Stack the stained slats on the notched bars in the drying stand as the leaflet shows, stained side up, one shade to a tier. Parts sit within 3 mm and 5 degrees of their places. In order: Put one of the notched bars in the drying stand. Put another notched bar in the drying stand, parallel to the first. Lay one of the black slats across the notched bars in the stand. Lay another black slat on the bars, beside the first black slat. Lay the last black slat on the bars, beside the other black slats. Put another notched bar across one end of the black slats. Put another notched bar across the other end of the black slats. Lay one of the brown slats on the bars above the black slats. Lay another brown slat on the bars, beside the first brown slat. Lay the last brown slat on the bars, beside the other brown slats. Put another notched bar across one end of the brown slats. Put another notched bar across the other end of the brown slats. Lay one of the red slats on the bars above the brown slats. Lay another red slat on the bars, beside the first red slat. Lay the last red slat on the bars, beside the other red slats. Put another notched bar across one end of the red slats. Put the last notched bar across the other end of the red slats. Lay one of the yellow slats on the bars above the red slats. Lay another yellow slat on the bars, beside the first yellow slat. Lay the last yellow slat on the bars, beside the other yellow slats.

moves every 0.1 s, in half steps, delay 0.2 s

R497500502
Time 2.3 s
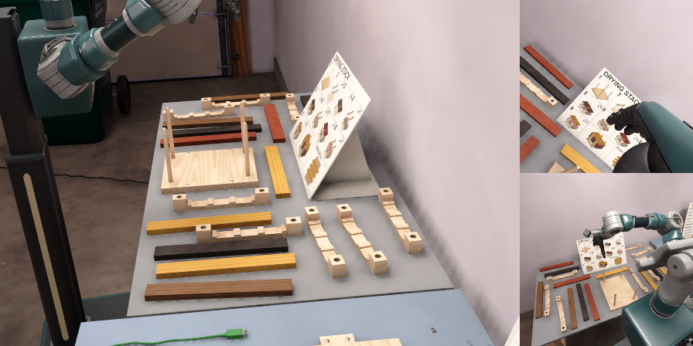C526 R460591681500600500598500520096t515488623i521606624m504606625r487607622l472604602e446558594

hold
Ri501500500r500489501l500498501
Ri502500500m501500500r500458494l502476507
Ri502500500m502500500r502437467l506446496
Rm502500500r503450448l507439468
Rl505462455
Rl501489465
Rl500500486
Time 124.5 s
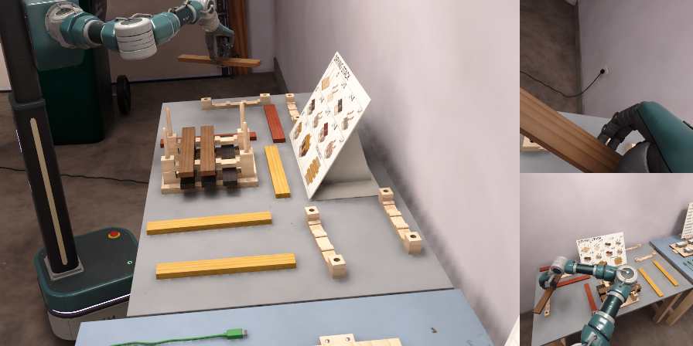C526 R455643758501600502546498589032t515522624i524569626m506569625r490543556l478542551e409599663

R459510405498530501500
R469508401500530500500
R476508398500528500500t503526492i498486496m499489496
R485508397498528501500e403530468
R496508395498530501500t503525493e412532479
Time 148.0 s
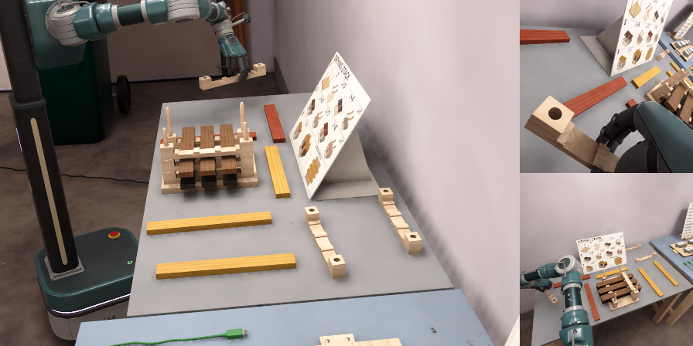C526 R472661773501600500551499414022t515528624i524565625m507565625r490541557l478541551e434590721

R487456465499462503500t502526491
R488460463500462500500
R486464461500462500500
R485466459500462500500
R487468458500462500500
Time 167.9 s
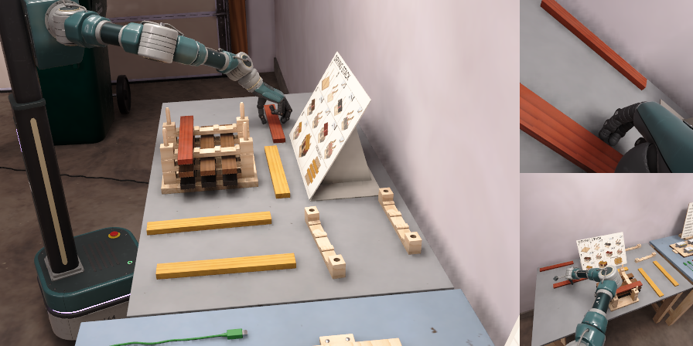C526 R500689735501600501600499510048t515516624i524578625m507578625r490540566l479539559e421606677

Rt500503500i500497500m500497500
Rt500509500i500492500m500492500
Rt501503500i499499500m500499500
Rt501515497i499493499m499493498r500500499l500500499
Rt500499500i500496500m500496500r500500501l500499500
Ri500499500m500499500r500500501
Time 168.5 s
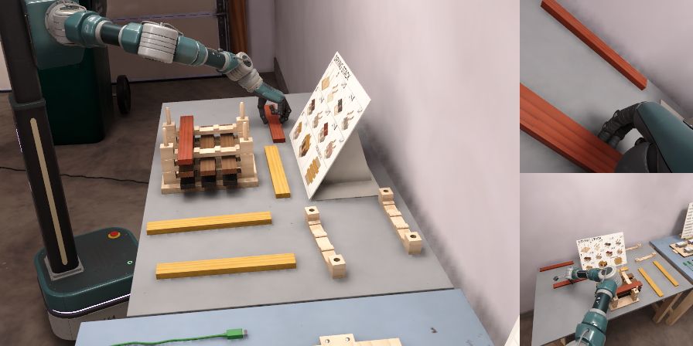C526 R500689735501600501600499510037t515521624i524573625m507573625r490540566l479539559e421606677

Rt501512498i499495499m500495499r500500499l500500499
Rt503529491i499490497m499490496r500500497l501501498
R497496499t504537486i498484496m499485494l501501497
R497474499t503534487r500500497
R496448498t503534487i498481495m500482493r500500497l500500498e495478489
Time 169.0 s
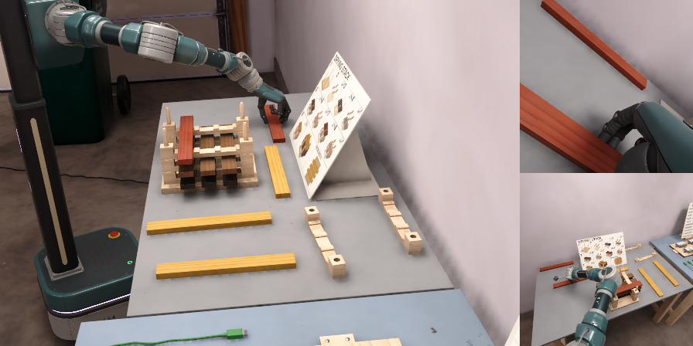C526 R500689735501600501600499510033t515524624i523572625m506572625r490540565l479539558e421606677

R491420494r500500497l500500498e486468483
R490402488r500500497l500501498
R485396481
R482398473t503533487i499482495m499483494r500501497l500501498
R476404463
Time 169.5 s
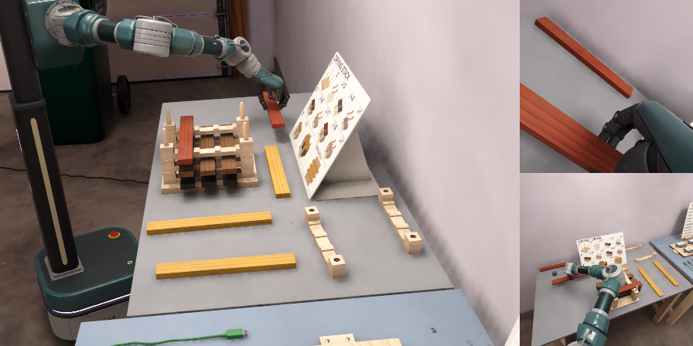C526 R499674733502600501600498510032t515525624i523572625m507572625r490540560l479540555e417600673

R469412453t503532488i498483495l500501498
R462424439r499501498l500501498
R456436429500502500500t504531489i498484496m499484494
R451450422r499501499
R451460417r500502499
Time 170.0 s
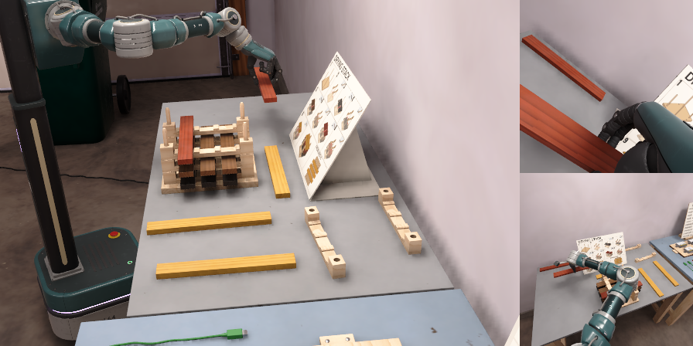C526 R492649721502600501600498510032t515525624i524571625m507572625r490541557l478542552e406598660

R449472414t503530489
R446482411m499484495
R444492410e423538467
R445496409e421544470
R446500411e423542477
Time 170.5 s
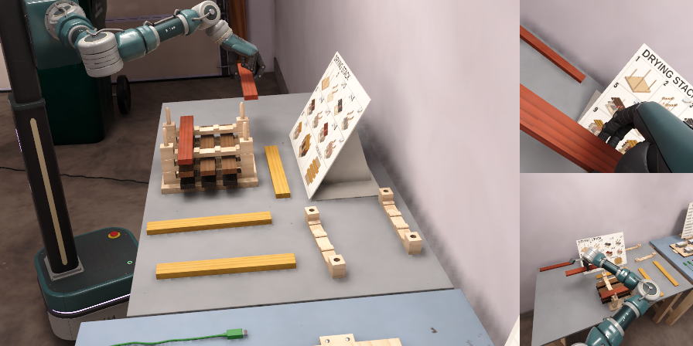C526 R479640698502600501600498509032t515525624i524572625m507572625r490543556l478542551e386605647

R446504411e427538483
R445508412t503529490i498485496m499485494e425536487
R445514412e428534492
R447522412e431534497
R451532417499502503500e438530500
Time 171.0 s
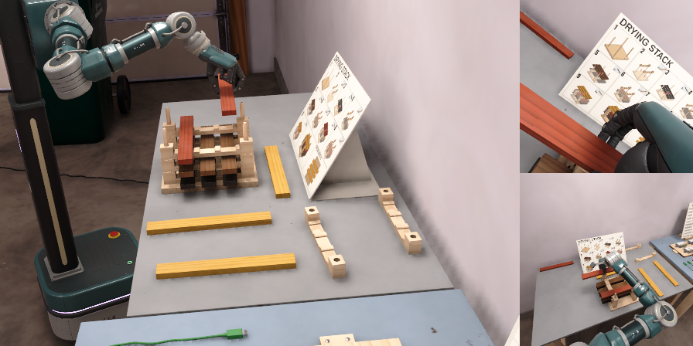C526 R465641673502600501600498509032t515525624i524572625m507572625r490543556l478542551e365616641

R458546432
R468554451
R482548473
R493538490
R497520499
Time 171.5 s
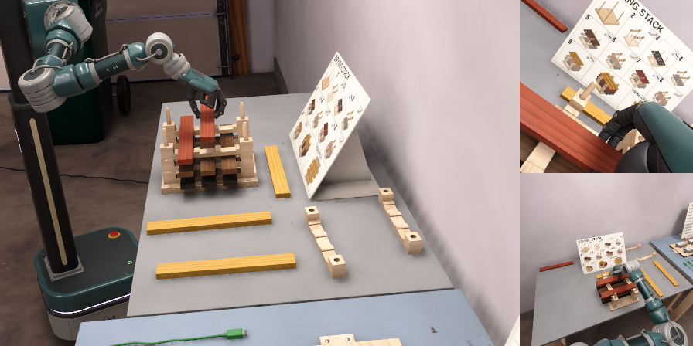C526 R453651653501600501600499508032t515525624i524572625m507572625r490543556l478542551e349623641

hold
R499498503
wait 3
R499500503
R501500504
hold
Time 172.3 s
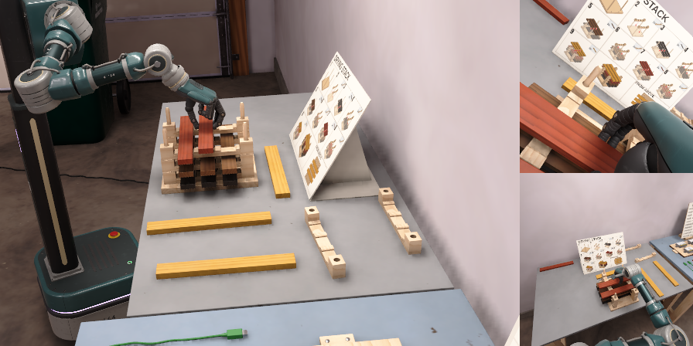C526 R453656651501600501600499508032t515525624i524572625m507572625r490543556l478542551e347623642

hold
hold
R498506501499500498500
R496512501e495512503
R496518501499498498500
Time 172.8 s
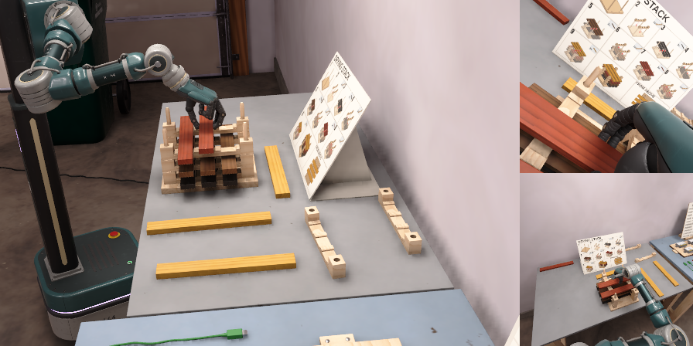C526 R453657652501600501600499508032t515525624i524572625m507572625r490543556l478542551e347623642

R498520504
R499520503
R499516503
R498510501
R498506501
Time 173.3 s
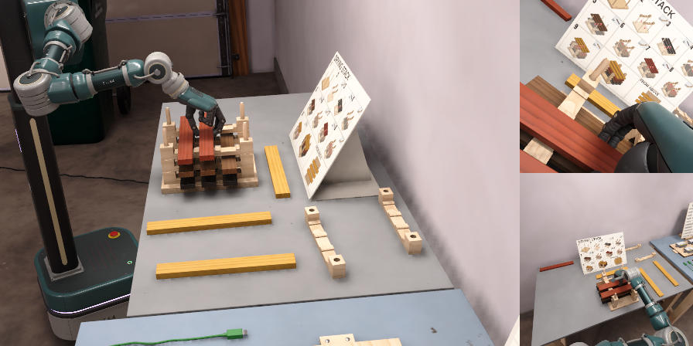C526 R452662652502600500600498509032t515525624i524572625m507572625r490543556l478542551e346625642

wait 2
Rt503523493i499488497m499488496
Rt501508498i500496499m500496499
R499498503t500499500i500501500m500501500
Rt500499500i500501500m500501500
R499496503t500499500i500502500m500502500
R499490503t500498500i500502500m500502500
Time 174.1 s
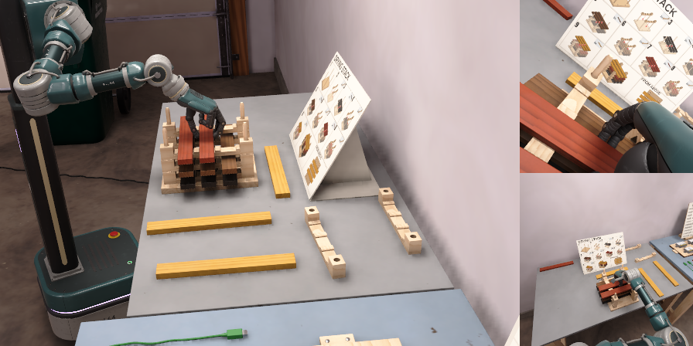C526 R452663652502600500600498509035t515523624i524573625m507573625r490543556l478542551e345625642

R499474510t500497500i500503500m500503500
R499458524t500498500i500501500m500501500
R500456558t500497500i500499500m500499500r500498504l500499503e513496498
R499466587t500498500m500499500e521498499
R499478601t500499500i500499500r500498507l501498506e525492498
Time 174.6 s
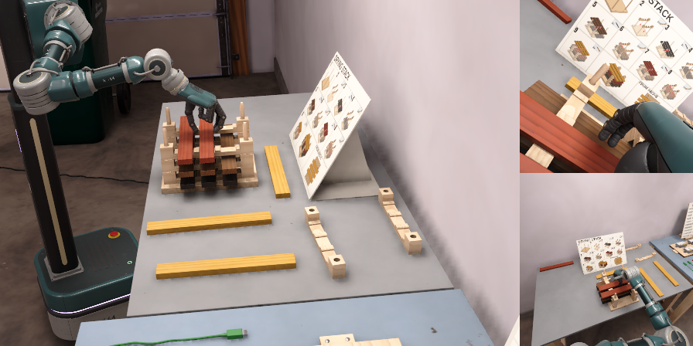C526 R452658654502600500600498509041t515520624i524576625m507576625r490543556l478542551e346624642

R500488605r500500504l500499503e531488496
R499496608r500500504l500500503e539486498
R498502606r500500502l500500502e545484499
R498504606r500500502e553478501
R498506606r500500502e562474503
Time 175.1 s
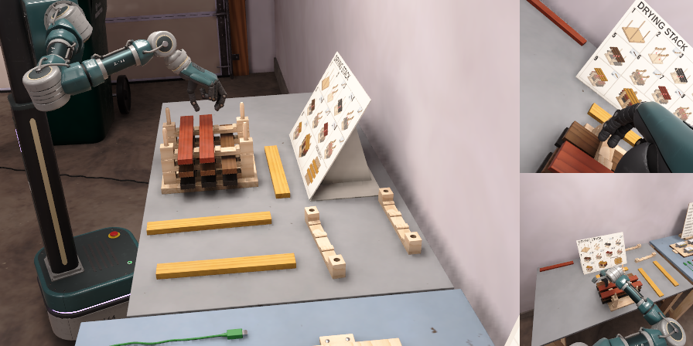C526 R452653680502600499600498509042t515518624i524574625m507575625r490541563l478540557e354622641

R501508607l501500501e575466508
R504508605501500502500r500499501e583462513
R507506605e595458524
R510506606l500499501
R513508604
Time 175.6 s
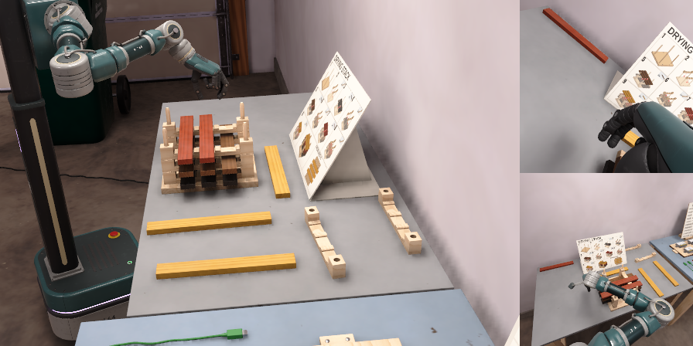C526 R452655708501600500600499509042t515518624i524574625m507575625r490541566l479540559e372613643

R515508603
R519506602500502500500
R522506603
R525506601
R527506600e577464588
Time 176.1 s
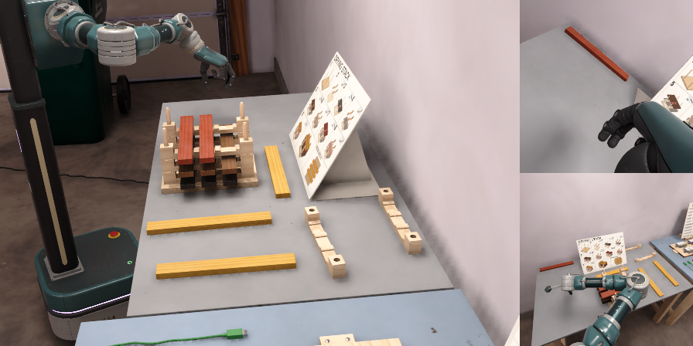C526 R457657736501600500600499508042t515518624i524574625m507575625r490540566l479539560e401599656

R530506597e569466594
R535504597
R536506596
R538508595
R538506595500500500500
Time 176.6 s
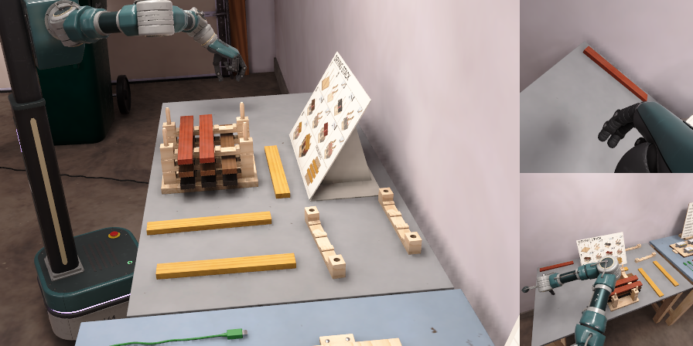C526 R465659763501600500600499508042t515518624i524574625m507575625r490540566l479539560e422589682

R539504596e531500599
R541506595e525502601
R540506594
R537506586
R532504575
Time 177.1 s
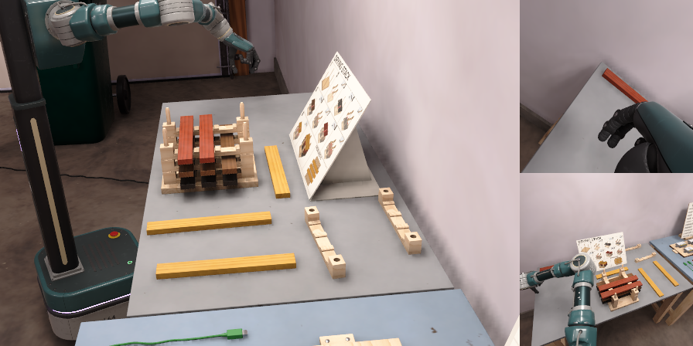C526 R476662789500600499600500508042t515518624i524574625m507575625r490540566l479539560e432589709

R523502557
R515500538
R508500519
hold
hold
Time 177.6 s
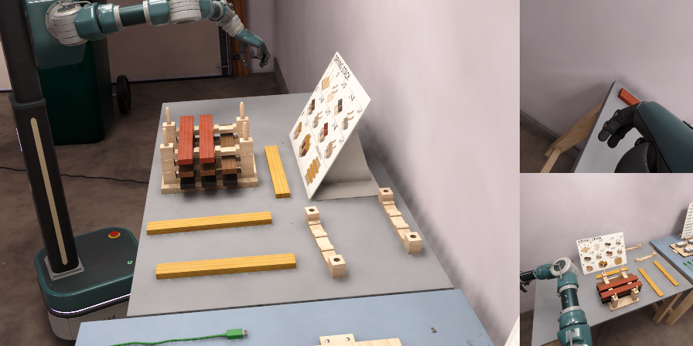C526 R484663808500600500600500508042t515518624i524574625m507575625r490540566l479539560e434593728

hold
hold
hold
R496498501
hold
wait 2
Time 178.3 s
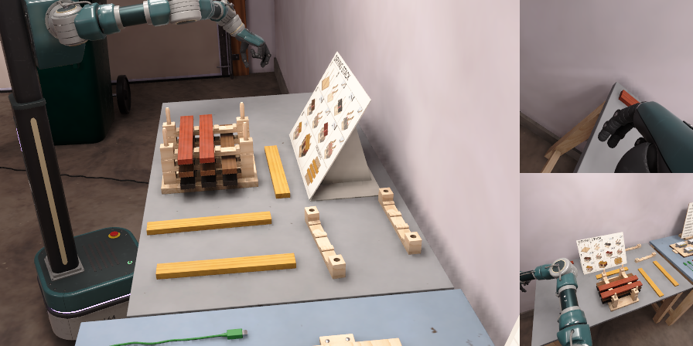C526 R485663808500600500600500508042t515518624i524574625m507575625r490540566l479539560e434593728

B500498500
B502491500
B506482500
B509473500
B511465500
B513459500
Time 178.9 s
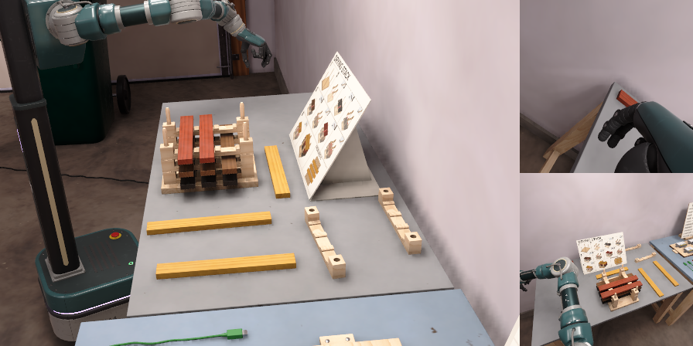C526 R487663806500600500600500508042t515518624i524574625m507575625r490540566l479539560e437593725

B514454500
B515450500
B516448501
B517447501
B516449500
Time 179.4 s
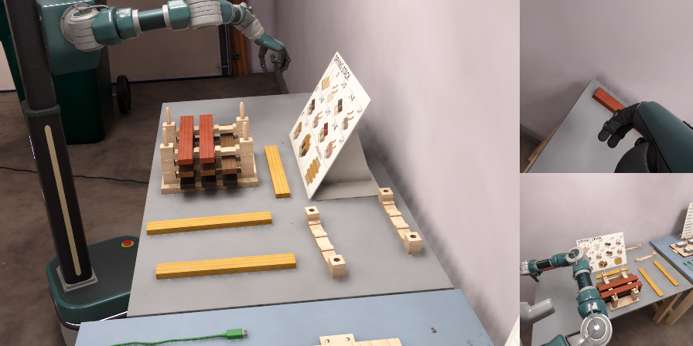C526 R504663788500600500600500508042t515518624i524574625m507575625r490540566l479539560e453593708

B515452500
B514456500
B512462500
B510469500
B507478500
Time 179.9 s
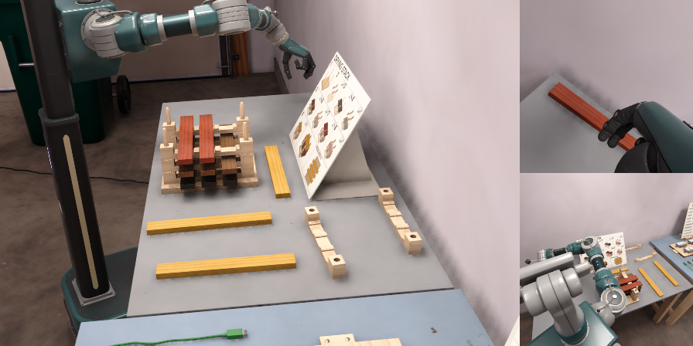C526 R523663768500600500600500508042t515518624i524574625m507575625r490540566l479539560e473593688

B504486501
hold
hold
hold
hold
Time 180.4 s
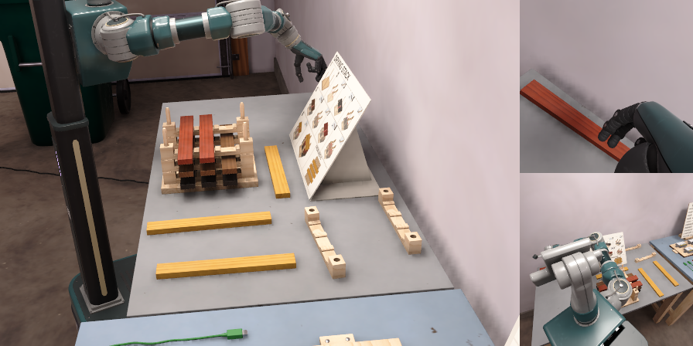C526 R531663760500600500600500508042t515518624i524574625m507575625r490540566l479539560e481593681

hold
R515502505
R530506514
R551528524502500499500
R570550526
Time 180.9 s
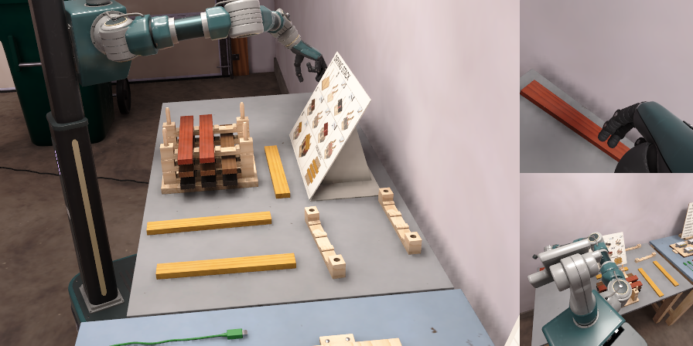C526 R532663761500600500600500508042t515518624i524574625m507575625r490540566l479539560e481593681

R571558525
R562552522
R540542514
R520530508
R507516503
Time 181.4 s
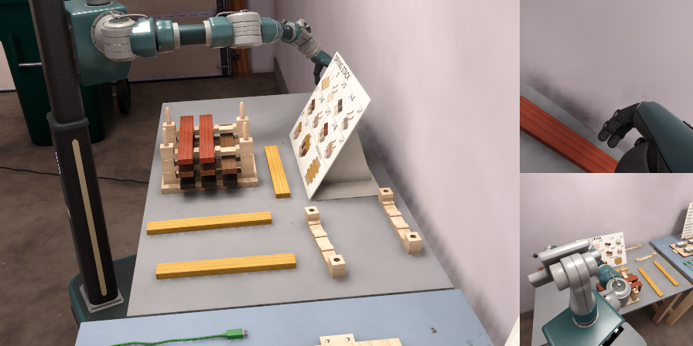C526 R549675767499600500600501508042t515518624i524574625m507575625r490540566l479539560e479606697

hold
hold
hold
hold
hold
R497498502502500499500
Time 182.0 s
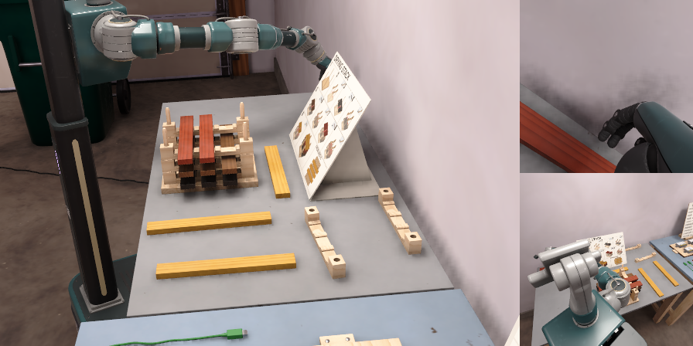C526 R553680768500600501600500508042t515518624i524574625m507575625r490540566l479539560e477610701

hold
R496498501
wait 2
R497510492t500497500i500503500m500503500
R499524484e500508500
R499532484t500498500e499516506
R497530492e498522511
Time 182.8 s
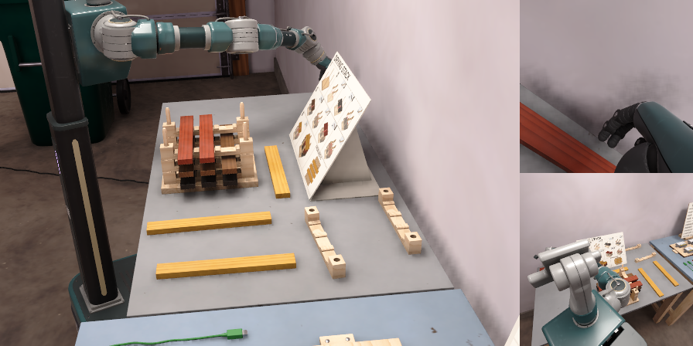C526 R553681768500600502600499508043t515518624i524575625m507575625r490540566l479539560e477611701

R494528499
R497522499
R497510499
hold
R496498501
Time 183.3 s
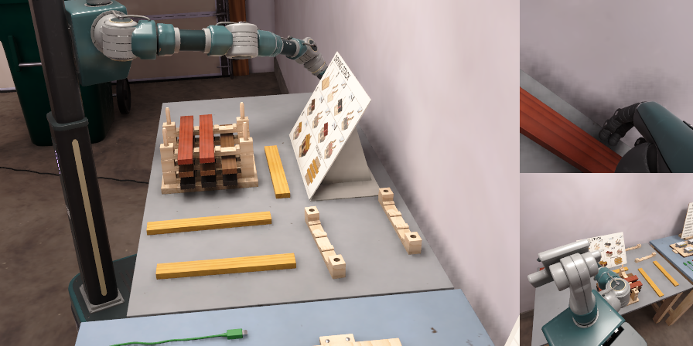C526 R553689766500600502600500508047t515516624i524577625m507578625r490540566l479539560e477614701

hold
Rt500503500i500498500m500497500
Rt500509500i500492500m500492500
Rt500504500i500499500m500499500
Rt501515497i499493499m499494498r500500498l500501498
Rt502526493i498488497m499489496r500500497l501500497
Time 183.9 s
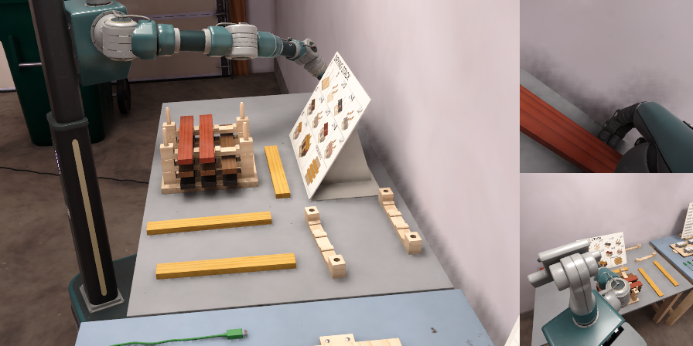C526 R553689766500600502600500508037t515521624i524573625m507573625r490540566l479539560e477615701

Rt503534488i498483496m499483494r500500497l501500497
R496494501t503531489i498483496r500500497l501501497
R485480503t504533488i498481495m500482494r500500497l501500498
R469464504r500500497l500500498
R448452508r500500497l500500498
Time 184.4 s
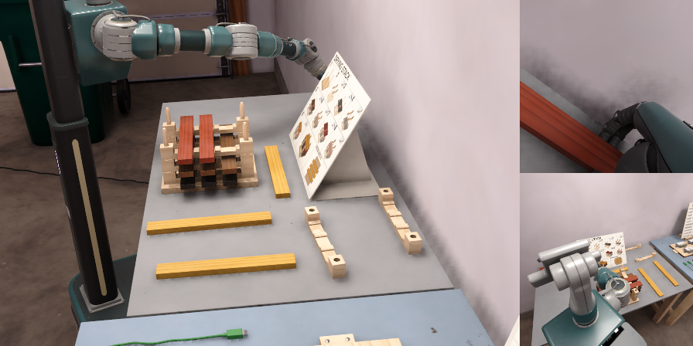C526 R553689766500600502600500508032t515525624i523572625m506572624r490540562l479540556e477615701

R431444512t503534487i499482495m499484494l500500498
R421442514
R418444513r500501498l500501498
R419446515e501452487
R421446514
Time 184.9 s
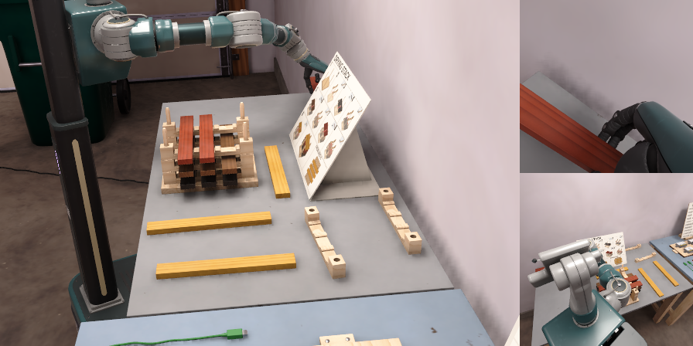C526 R537675769501600502600499508032t515524624i524571625m506571625r490540559l479540553e480603692

R419446515t504533488i498483496m499484495r499501499l500501499
R419448515
R426450515499500503500
R434456512t503531489i498484496m500485495r500502499
R447466511t503530489i498485496m500486495e495478508
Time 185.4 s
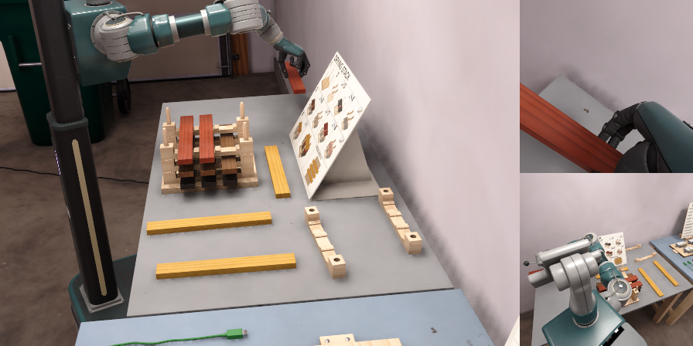C526 R516662772501600502600499508032t515524624i524571625m506571625r490541556l478541551e480592688

R465476509t503529490e495480508
R482488505
Rt503528490
hold
hold
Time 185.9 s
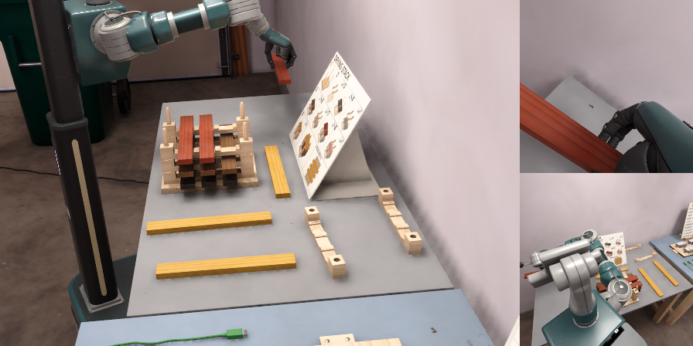C526 R506655774500600501600499508032t515524624i523571625m507571625r490543556l478541551e479586689

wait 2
B498497500
B494491500
B490484500
B486477500
B483471500
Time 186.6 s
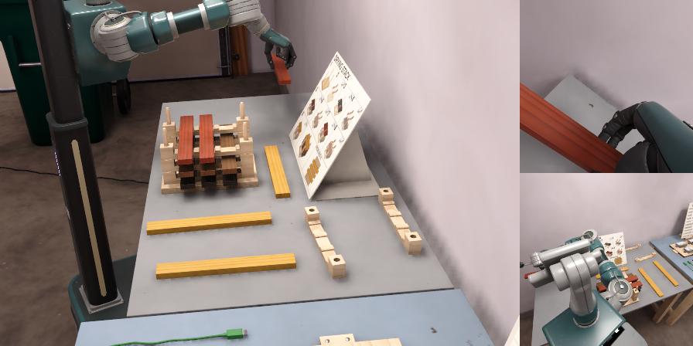C526 R506655773500600501600500508032t515524624i523571625m507571625r490543556l478541551e479586687

B479465500
B476460500
B473455500
B471451500
B469448500
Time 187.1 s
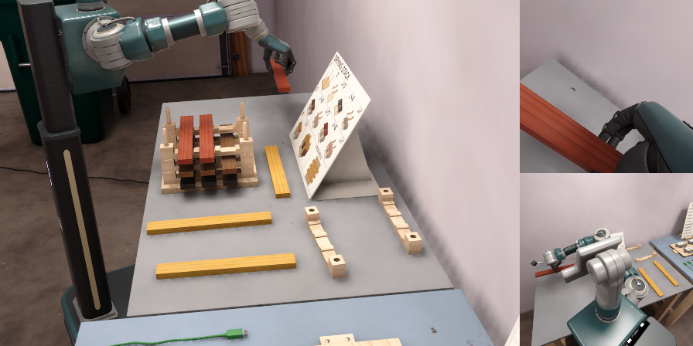C526 R505655753500600501600500508032t515524624i523571625m507571625r490543556l478541551e477586668

B468446500
B467444500
B466442500
B465442500
B465443500
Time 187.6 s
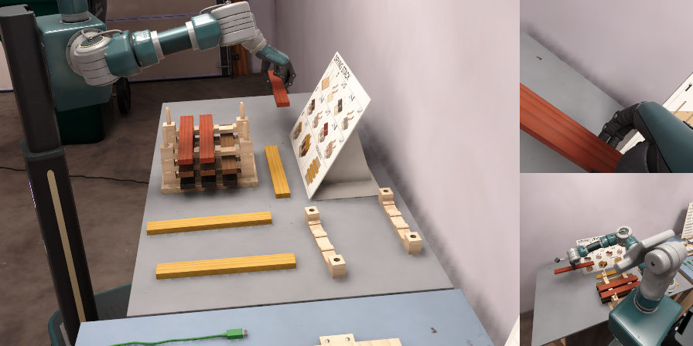C526 R503655720500600501600500508032t515524624i523571625m507571625r490543556l478541551e475586635

B466444500
B468445500
B469448500
B471452500
B474456500
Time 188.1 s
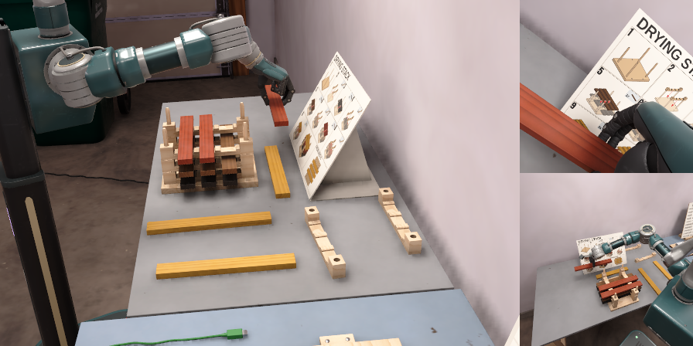C526 R500655684500600501600500508032t515524624i523571625m507571625r490543556l478541551e473586599

B477460500
B480466500
B483472500
B486478500
B490484500
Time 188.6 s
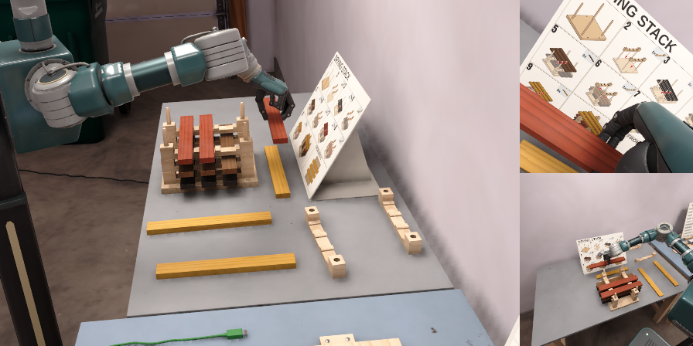C526 R499655657500600502600500508032t515524624i523571625m507571625r490543556l478541551e471586573

B494490500
hold
hold
hold
hold
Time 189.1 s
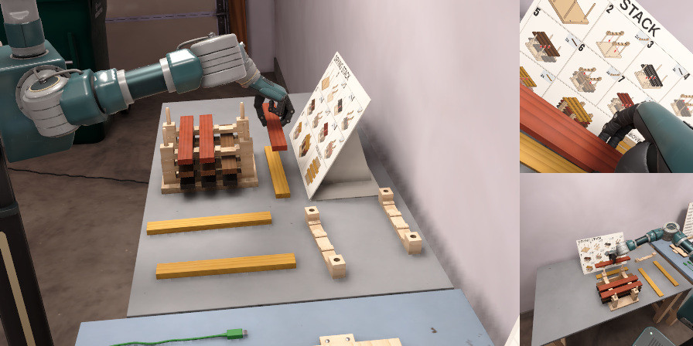C526 R498655648500600502600500508032t515524624i523571625m507571625r490543556l478541551e470586564

hold
hold
hold
hold
R496476501
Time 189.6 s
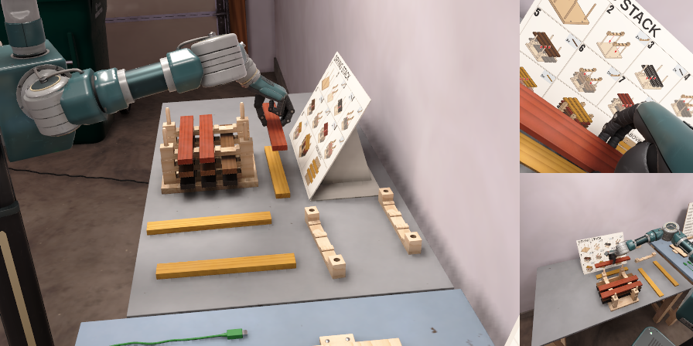C526 R498655648500600502600500508032t515524624i523571625m507571625r490543556l478541551e470586563

R491452501
R473432503
R453426509
R434436512t502529490i499485496m499486495e487458509
R418454513
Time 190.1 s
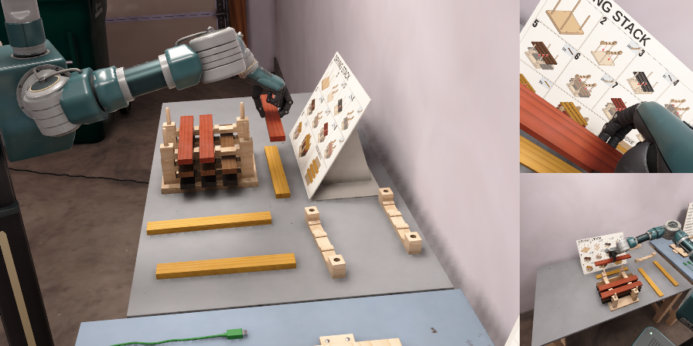C526 R496647648500600502600500508032t515524624i523571625m507571625r490543556l478541551e469582562

R409476514
R409498514
R422532513
R439560509499500498500e498520537
R461574506e501528531
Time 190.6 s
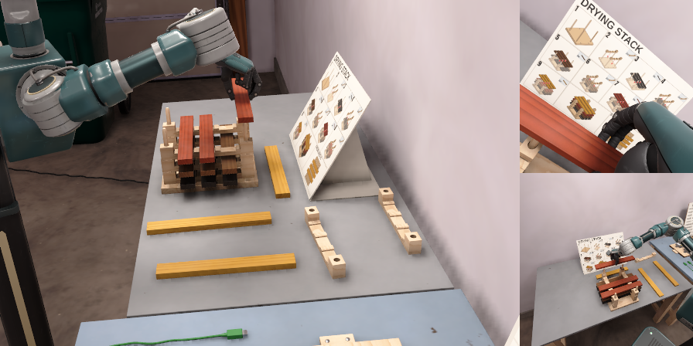C526 R475637651501600502600499508032t514524624i524571625m506572625r490543556l478541551e466575567

R479572504e504534524
R488558500e504532514
R494538499498500501500e502522511
R496518501
R497504502
